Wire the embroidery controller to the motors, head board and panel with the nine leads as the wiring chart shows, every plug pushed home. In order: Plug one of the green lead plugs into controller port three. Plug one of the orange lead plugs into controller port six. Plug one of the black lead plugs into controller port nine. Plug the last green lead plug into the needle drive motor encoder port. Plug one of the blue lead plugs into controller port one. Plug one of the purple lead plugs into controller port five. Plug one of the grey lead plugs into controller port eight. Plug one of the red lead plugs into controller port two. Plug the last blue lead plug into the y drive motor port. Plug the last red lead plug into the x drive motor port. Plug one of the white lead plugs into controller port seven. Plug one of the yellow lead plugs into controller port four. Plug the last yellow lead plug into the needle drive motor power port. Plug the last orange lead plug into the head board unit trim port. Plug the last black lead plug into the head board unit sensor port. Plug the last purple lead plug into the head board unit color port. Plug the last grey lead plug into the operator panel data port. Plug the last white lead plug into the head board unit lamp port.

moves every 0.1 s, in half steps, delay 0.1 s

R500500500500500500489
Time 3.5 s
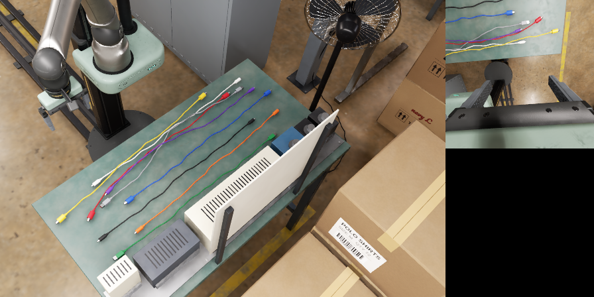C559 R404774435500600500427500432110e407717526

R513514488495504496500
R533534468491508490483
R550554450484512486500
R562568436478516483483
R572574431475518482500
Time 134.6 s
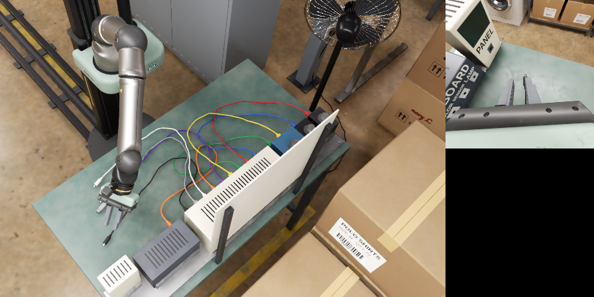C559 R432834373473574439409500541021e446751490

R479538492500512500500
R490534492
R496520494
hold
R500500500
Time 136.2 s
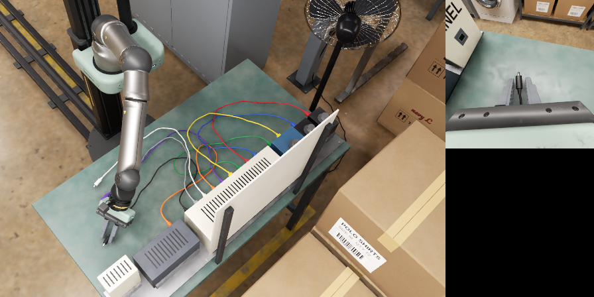C559 R428853369469574440411500546021e448764482

R500500500500500500479
hold
hold
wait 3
R500484500
R500464500
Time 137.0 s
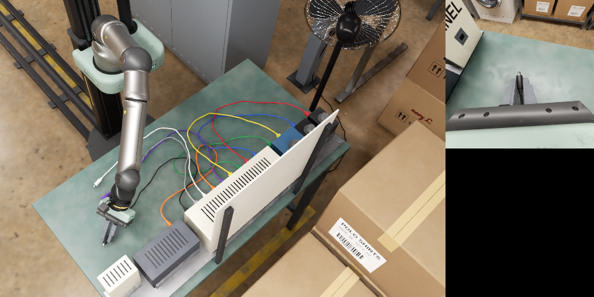C559 R428852369469574441411500546012e448763483

R505442504500492500500
R511430506500480500500
R523436506500466500500
R535456504500454500500
R544476503500448500500
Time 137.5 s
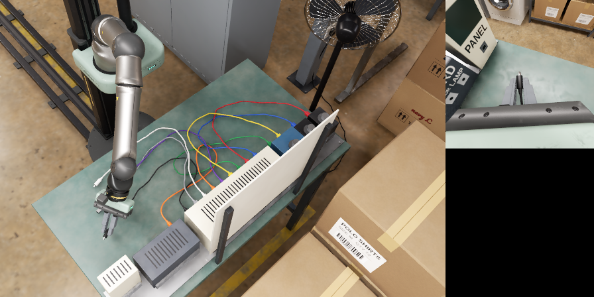C559 R432837370481574435404500527012e438749488

R545486504501446498500
R545492504501446498500
R545494504501448498500
R547496505501448498500
R547496505499446497500
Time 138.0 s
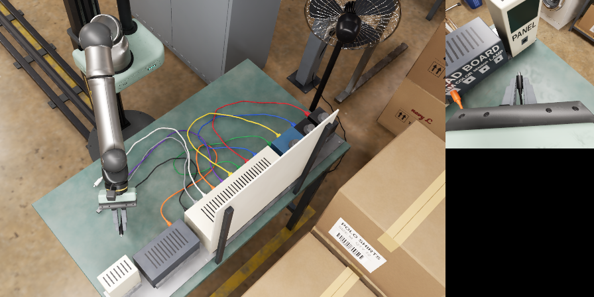C559 R444834371514574435402500478012e412746485

R544500501499446497500
R543508499501450498500
R540526489501458498500
R535542481499466497500
R530544477498478499500
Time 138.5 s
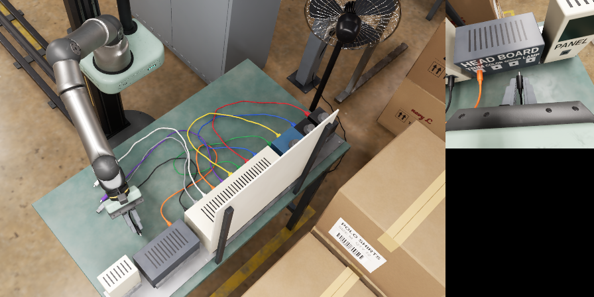C559 R456837370542574448422500437012e393763475

R524532477500490500500
R517516487
hold
hold
hold
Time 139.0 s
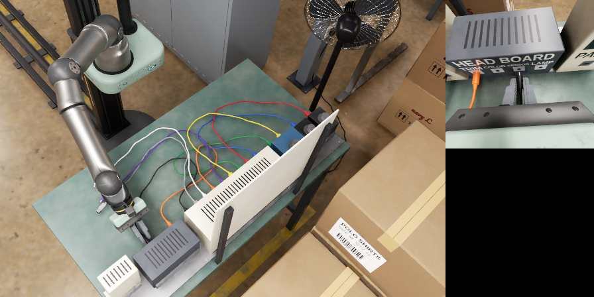C559 R461842367546574451427500432012e394769472

hold
R501498496
R505498491
R510500489
R512500490
R514500486
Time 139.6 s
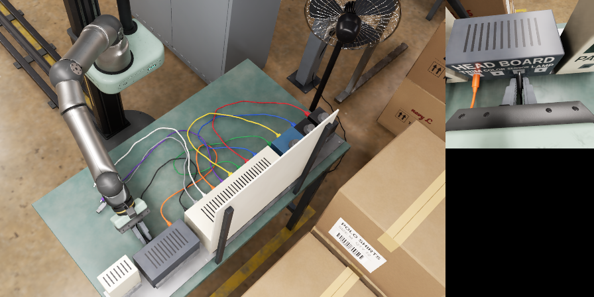C559 R462842365546574451427500432012e396771471

R518500481
R515500482
hold
hold
R504500495
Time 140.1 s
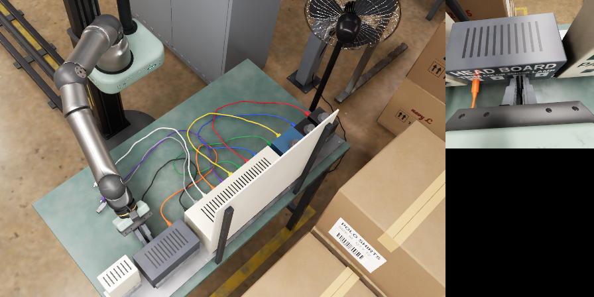C559 R463842364546575452427500432012e399773470

R501500498497502497510
R500500500
R500500500498500499500
R498500499
R497496501
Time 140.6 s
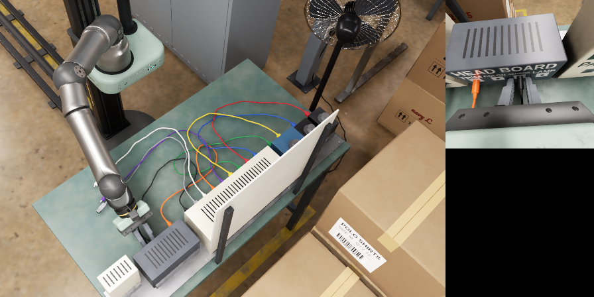C559 R464842363546574451427500432022e398772470

R490480509
R482462519500502500500
R475458527500516500500
R470464534500530500500
R463474548502540501500
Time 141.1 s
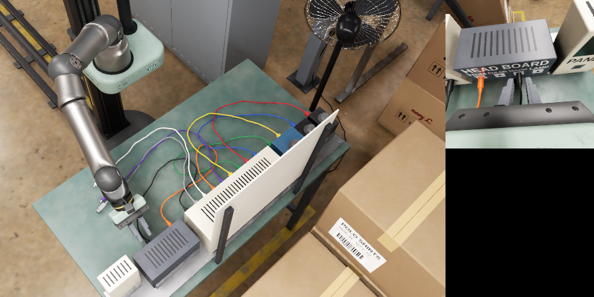C559 R459835368542573447421500438022e397758477

R453486557502546501500
R447492562502550501500
R445496563501552503500
R444496565499552502500
R446498565500552500500
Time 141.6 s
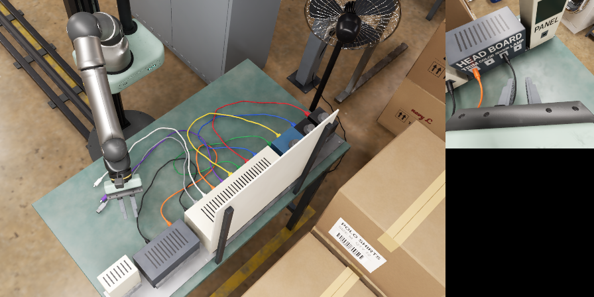C559 R445832385514574434402500479022e422735497

R444500565502552501500e609480564
R446504565501552503500e606494560
R446508565501552503500e602506553
R450510560501552503500
R454518549501548503500
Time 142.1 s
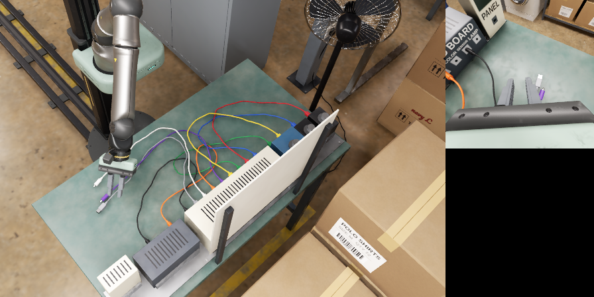C559 R431832401485574435403501523022e444732510

R461526537501542503500
R472538517501532503500
R485542501501524503500
R493528495
R499510497500504500500
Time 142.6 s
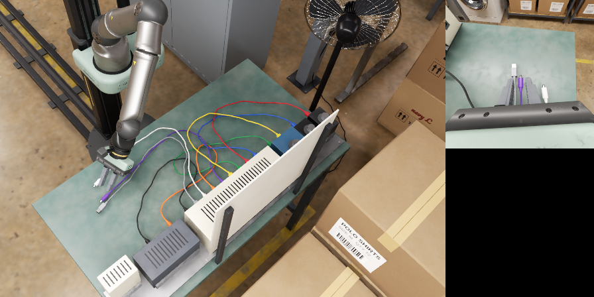C559 R422841409462574445417500557022e461742511

R500500500
R500500500
R498502499
R495520496500506500500
R490538492500510500500
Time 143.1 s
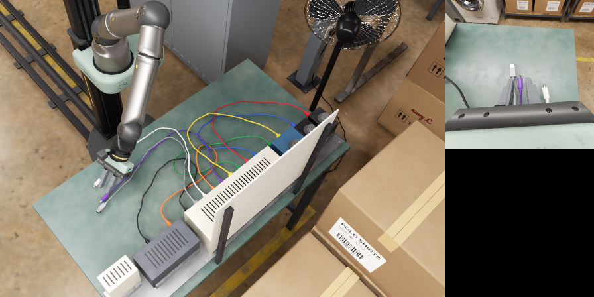C559 R421842408462574445418500558022e462744509

R491542495
R492536499500502500500
R495528502
R497522501
hold
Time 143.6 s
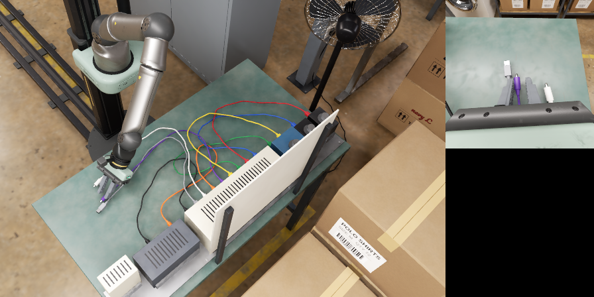C559 R420852408459574447421500561022e465751505

hold
R499502502500500500478
hold
hold
hold
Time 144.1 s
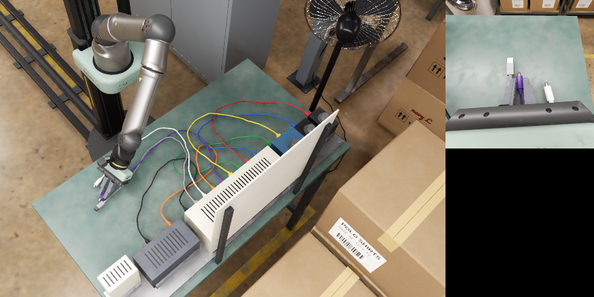C559 R419852408459574447421500561012e465751505

hold
hold
R500486500
R500466500500498500500
R507444498500490500500
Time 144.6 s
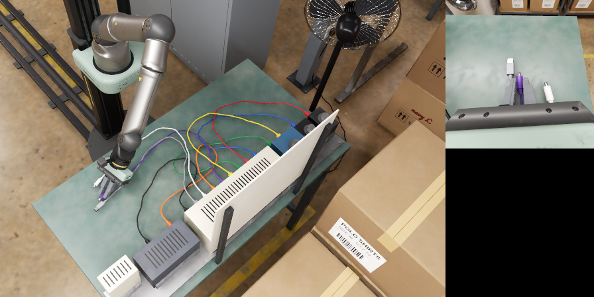C559 R419850408459574447421500561012e464748506

R518430496500478500500
R536436483500466500500
R552452468500456500500
R560470458500450500500
R563478457500448500500
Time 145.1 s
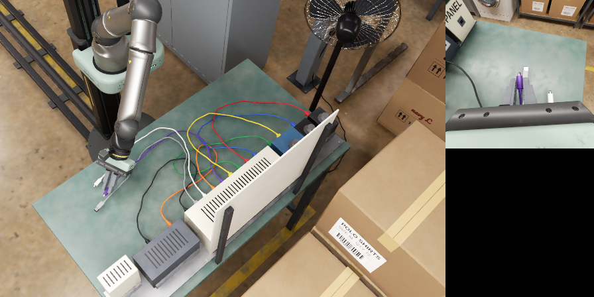C559 R429835403477574437406500535012e449735510

R563484457500448500500
R563490457499448497500
R562494459499450497500
R560496460501450498500
R561500461501448498500
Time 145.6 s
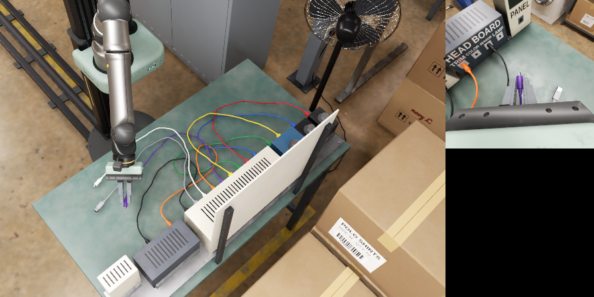C559 R446832392508574433401499487012e424733499

R558502459499448497500
R560508460499450497500
R558516459499450497500
R549530460499458497500
R538542465499466497500
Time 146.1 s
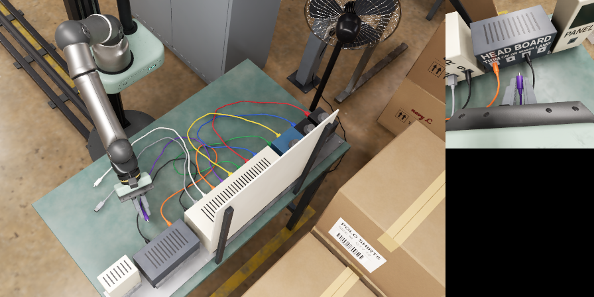C559 R462834381538574444418499443012e397752481

R532542471501478498500
R522532474501490498500
R516516485
hold
hold
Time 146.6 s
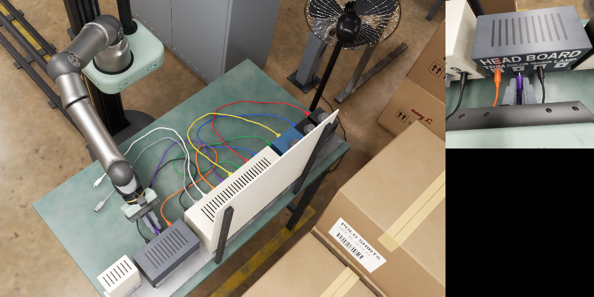C559 R469842374546573450427500432012e395765473

R499502502
R500502500
R503500497
R507500494500498500500
R510500491
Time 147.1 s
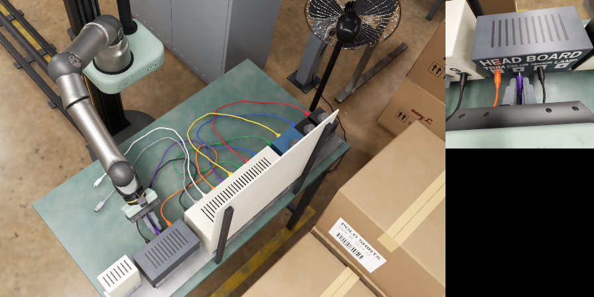C559 R469842374546573450426500432012e396765473

R510500489
R514500486
R518500481
hold
R513500488
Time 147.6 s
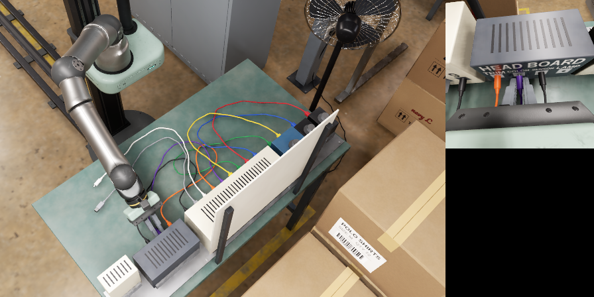C559 R471842372546574452427500431012e398768471

hold
hold
R504500495
R501500498497500497510
R500500500
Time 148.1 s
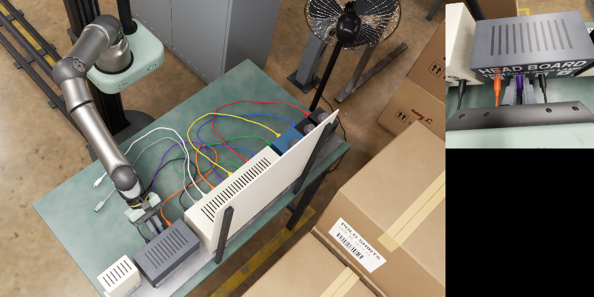C559 R472842371546574451427500431022e398768471

hold
hold
R497496501
R492480510
R483462517500504500500
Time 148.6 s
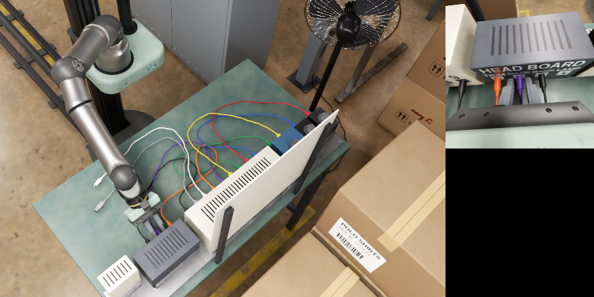C559 R471841372547573451427501432022e397767472

R472456524498516499500
R464464529496528499500
R451476533494536498500
R439486537494542498500
R433492537494544498500
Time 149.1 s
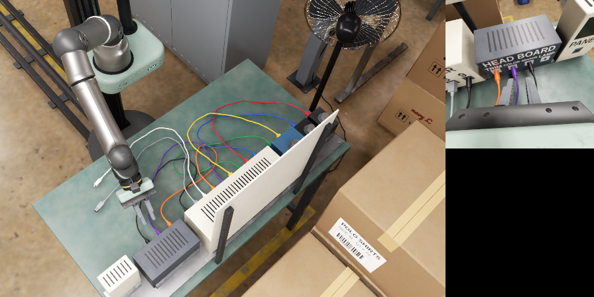C559 R461833379535571439413500450022e401749483

R436494536494542498500
R436496534496542499500
R436498534496542500500
R434500535494542500500
R429502538493546502500
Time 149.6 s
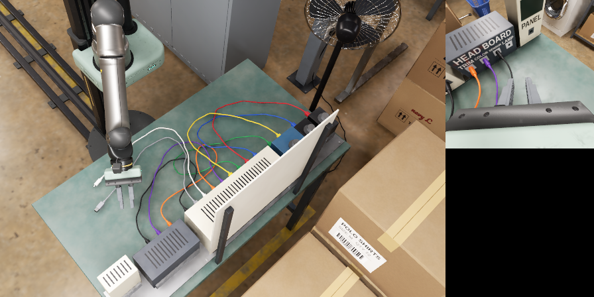C559 R441831391507566425400501492022e434733503

R426506539492548504500
R432508539492548504500
R434514535492548504500
R443520528494544504500
R458528516496536505500
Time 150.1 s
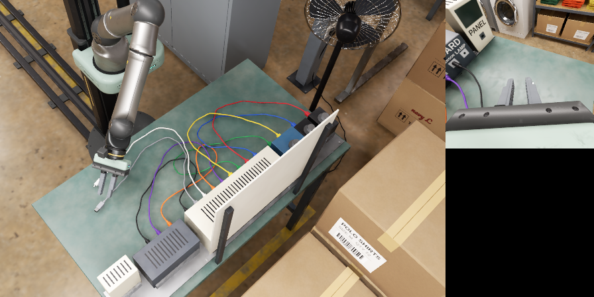C559 R423833400475561425405501532022e457739511

R472538500497526503500
R486538493497518503500
R493522495
hold
hold
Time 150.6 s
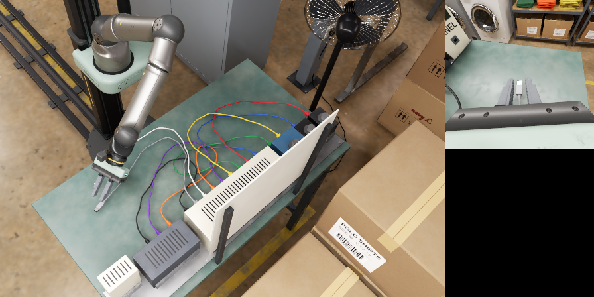C559 R417840400461559429413500549022e472754509

hold
hold
R504522500500506500500
R509542499500512500500
R508544496
R501538498
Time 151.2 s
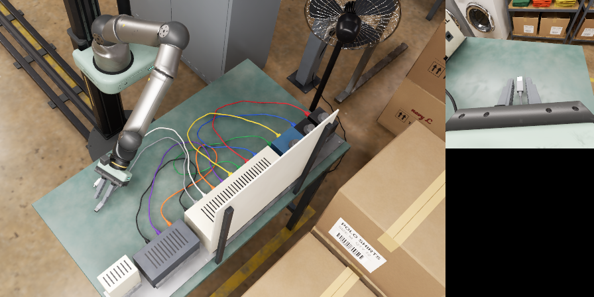C559 R419846400457559431415500553022e476760508

R498528499
R500518500
R500510500
hold
hold
